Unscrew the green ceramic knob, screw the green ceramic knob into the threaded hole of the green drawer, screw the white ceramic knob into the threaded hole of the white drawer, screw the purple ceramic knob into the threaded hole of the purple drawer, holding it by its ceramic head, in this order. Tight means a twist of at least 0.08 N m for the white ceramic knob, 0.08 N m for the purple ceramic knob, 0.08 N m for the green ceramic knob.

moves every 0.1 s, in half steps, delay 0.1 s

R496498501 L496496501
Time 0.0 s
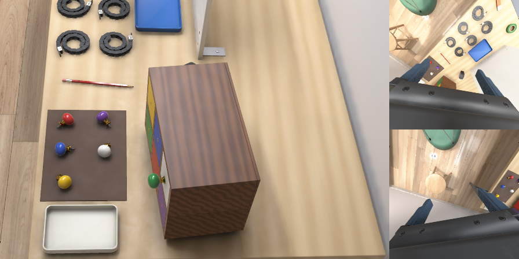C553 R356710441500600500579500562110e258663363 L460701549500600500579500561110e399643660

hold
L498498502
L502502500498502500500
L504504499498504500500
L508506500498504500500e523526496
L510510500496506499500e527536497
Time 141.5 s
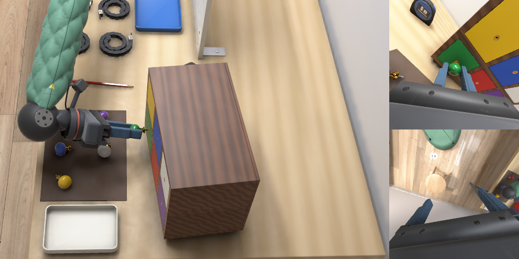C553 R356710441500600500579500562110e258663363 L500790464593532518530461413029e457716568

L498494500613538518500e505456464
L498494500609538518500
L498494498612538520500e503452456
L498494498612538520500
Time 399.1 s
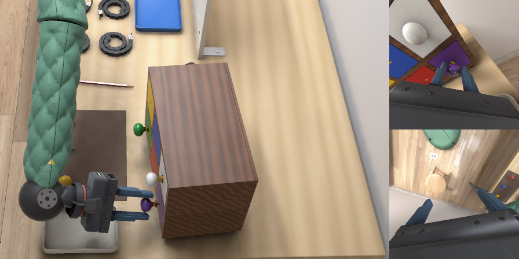C553 R356710441500600500579500562110e258663363 L509790417594531516495559419036e451711521

L496496499388464480500
L498498502390464480500e493562505
L498496500390464480500
L498496500388464480500
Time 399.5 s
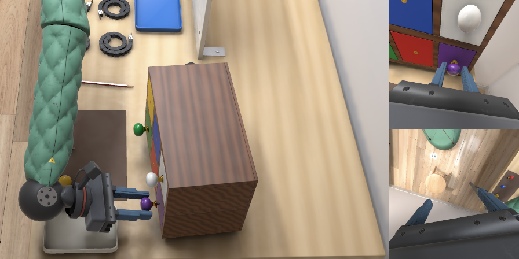C553 R356710441500600500579500562110e258663363 L509790417594531516523479405036e451723526

L498498502388464480500e489562504
L498496502388464480500
L496494499389464482500
L496496501387462482500e482562498
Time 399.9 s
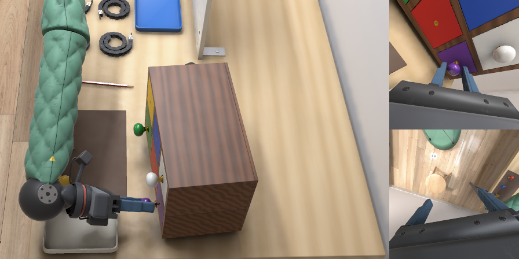C553 R356710441500600500579500562110e258663363 L509790417594531516535415460036e449734530

L496496501388462480500
L496496499392464480500
L496498499415472485500e483544495
L498496500445482489489
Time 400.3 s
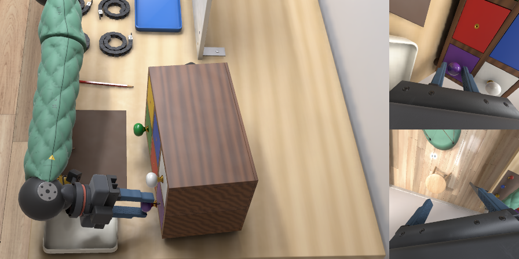C553 R356710441500600500579500562110e258663363 L508790417593532516524411538036e447745533

L498494500491498496500
L496496501532510504500
L498494502571524512500
L498496502599534516500
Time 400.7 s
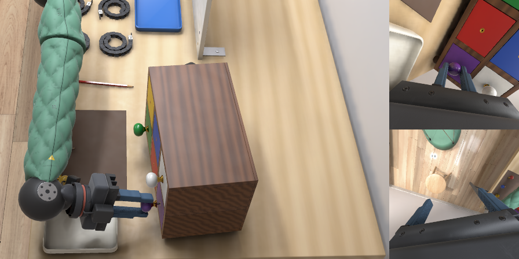C553 R356710441500600500579500562110e258663363 L509790417594531516528406520028e447743532

L498496502609536518500e508448469
L498494500611536518500
L498494500611536518500
L498494500613538518500
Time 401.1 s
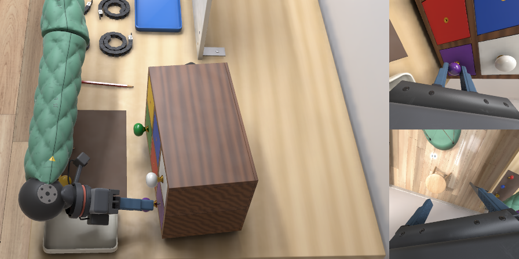C553 R356710441500600500579500562110e258663363 L508790417594532516535422449028e450733530

L498492500613538518500e499452463
L498492500611538518500e498448459
L498492500613538517500
L500492500613540518500
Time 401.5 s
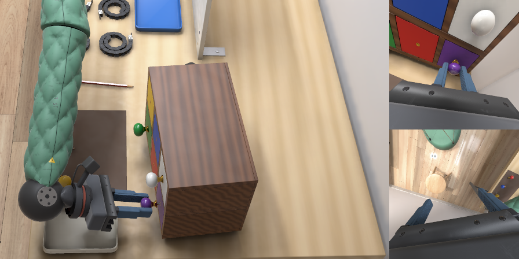C553 R356710441500600500579500562110e258663363 L508790418594531517517503401029e451719524

L500494498611538518500
L498494498611538518500e489458453
L498494498611538518500
L498494498612538520500
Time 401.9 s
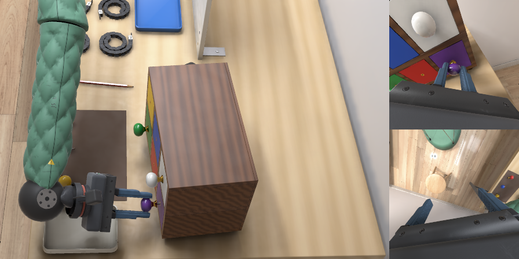C553 R356710441500600500579500562110e258663363 L509790418594530516487575436028e450708519

L498494498610536520500
Re504510499 L496494497610538520500e482462449
L496494497611538518500
L496494497597532515510
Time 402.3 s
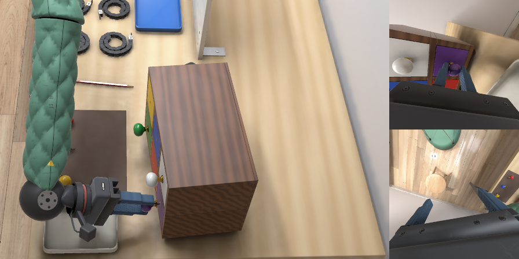C553 R356710441500600500579500562110e258663363 L509790418594531516467593516028e448697512

L496494497520506502508
L496494499439482490500
L499498504395466483500e508560520
L500496502385462481500
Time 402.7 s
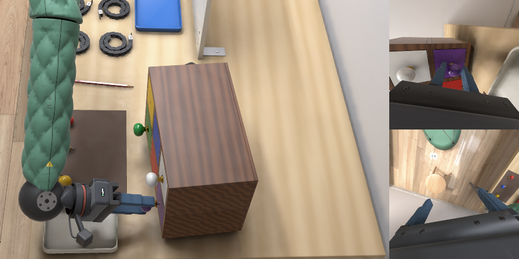C553 R356710441500600500579500562110e259663363 L509790417594531516470595492036e449700514

L498496500388462480500
L496498501388464480500e502562513
L496496501388464480500
L496496499390464480500
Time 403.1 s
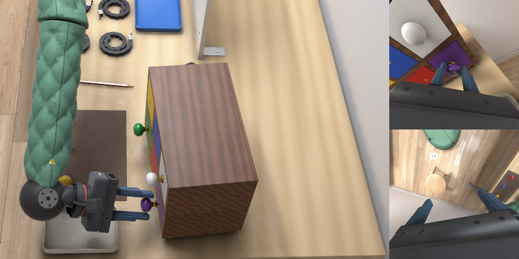C553 R356710441500600500579500562110e258663363 L509790418594532516490566425036e450708519

L498496502390462480500
L498496502390464480500e493564503
L496496501390464480500
L496496499390464480500
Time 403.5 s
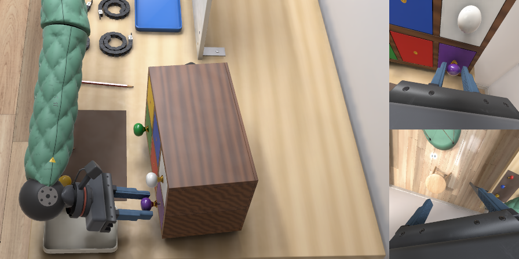C553 R356710441500600500579500562110e258663363 L509790417594531516523479405036e451723526

L498498502390464480500e489560504
L498496502386462479500
L498496500388462480500
L496496499390464480500e482560496
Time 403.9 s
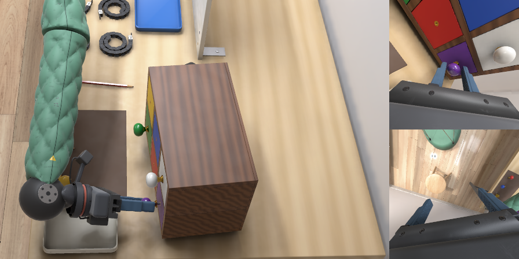C553 R356710441500600500579500562110e258663363 L509790417594531516535415460036e449734530

L496496499388464480500
L496496499392464480500
L496498501413472485500e482550490
L498496502445482489489
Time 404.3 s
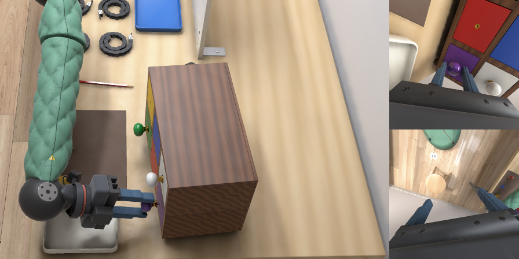C553 R356710441500600500579500562110e258663363 L509790417594531516524410536036e447745533

L498494502488496498500
L496496499532510504500
L498494500571524512500e505468475
L498494500598534518500
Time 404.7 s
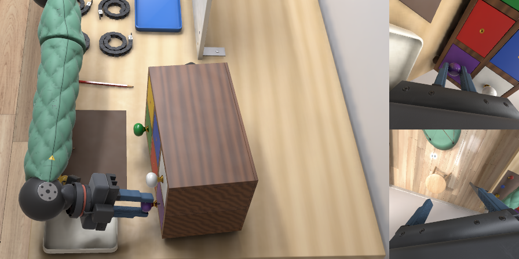C553 R356710441500600500579500562110e258663363 L509790418594531516528406521028e447743532

L498494500611538518500
L498494500611538518500e506450469
L498494500613538518500
L498494500613538518500
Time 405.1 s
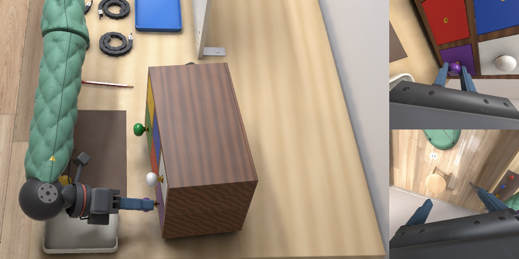C553 R356710441500600500579500562110e258663363 L509790418593532516535428440028e450731529

L498494500615538517500e498452459
L498492500613538517500
L498492500611538518500
L500494500611538518500e494456458
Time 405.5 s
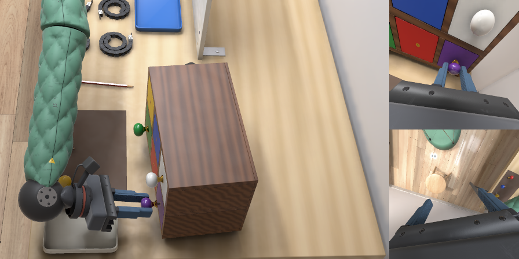C553 R356710441500600500579500562110e258663363 L508790418594531517517503401029e451720525

L500494498611538518500
L498494498612538520500
L498494498612538520500
L500494498612540520500e487458453
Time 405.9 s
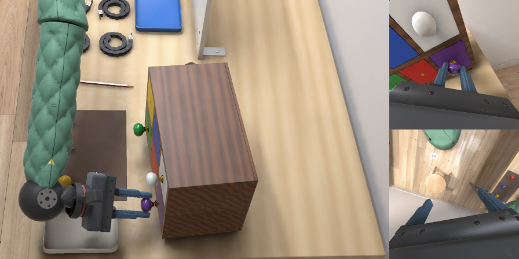C553 R356710441500600500579500562110e258663363 L509790418594531517491568427029e450711520

L498494498610538520500
L498494498613538518500
L498494498615538519500
L498494498607536517500e476464446
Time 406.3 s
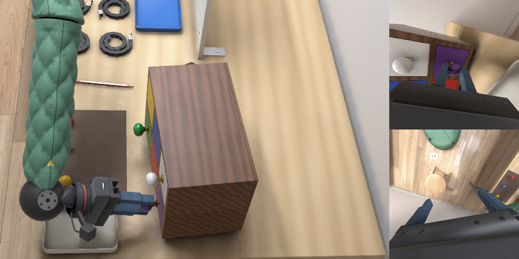C553 R356710441500600500579500562110e258663363 L509790418594531516467593515028e448698512

L498494500567524511500
hold
hold
L498494500500500498500
